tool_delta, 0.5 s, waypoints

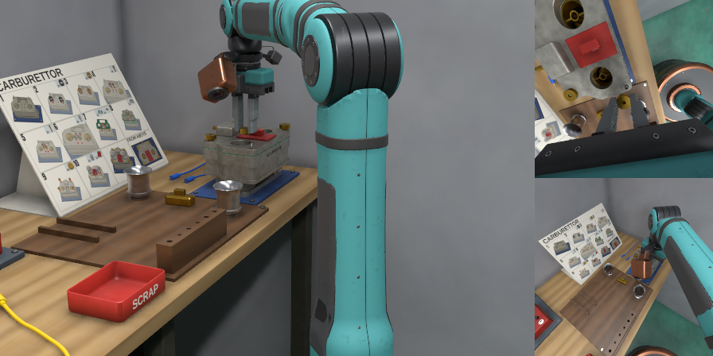R -45 383 1587, 0 100 0, 85 0 -52, 22. Camera 539, 0 30 95, 100 0 0

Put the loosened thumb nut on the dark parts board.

R402418481500500609478
